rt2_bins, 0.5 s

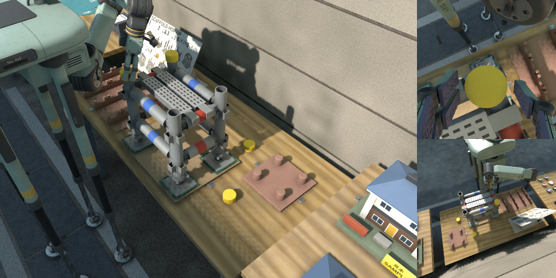R 344 -130 1057, -26 15 -96, 49 87 1, 70. Base. Camera -210 -1124 1770, 50 52 -69, 72 -69 0

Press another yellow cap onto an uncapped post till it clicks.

0 143 139 162 128 128 126 85 128 128 128
